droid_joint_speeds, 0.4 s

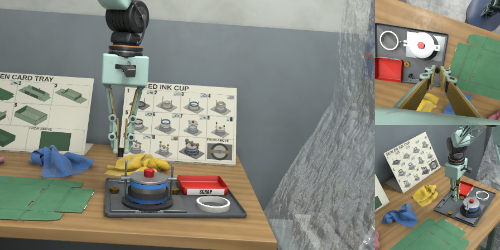R joints 33 43 94 -1 45 -41, 717 -449 149, -2 0 -100, -15 99 1, 15. Torso joints 143. Camera -554 -596 451, 98 -2 -18, -1 -100 7

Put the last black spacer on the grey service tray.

[-0.13, 0.28, -0.23, 0.00, -0.06, 0.13, 0.95, 0.000]
